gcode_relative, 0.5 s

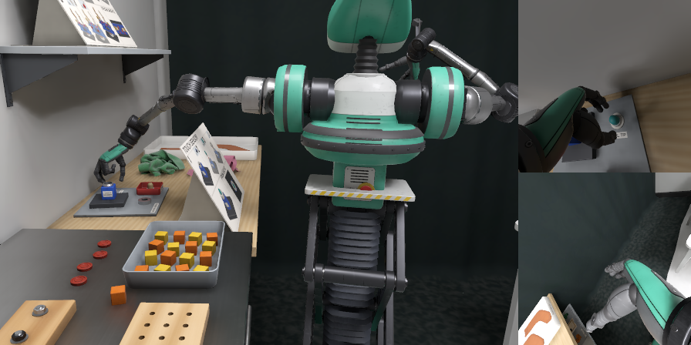R 497 -124 433, 50 72 -48, 60 -69 -41, 96, tips 15 -12 123, 21 106 124, 4 106 125, -13 107 122, -28 104 102. L 144 869 60, 0 -1 -100, 55 -83 1, 47, tips 15 -16 125, 24 -78 126, 6 -78 126, -10 -40 66, -21 -39 59. Base. Camera -1201 59 507, 94 18 -27, 19 -98 1

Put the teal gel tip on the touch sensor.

T2 G91 G1 X-0.5 Y3.4 Z0.2 A0.0 B-0.1 C-0.6 S46.8
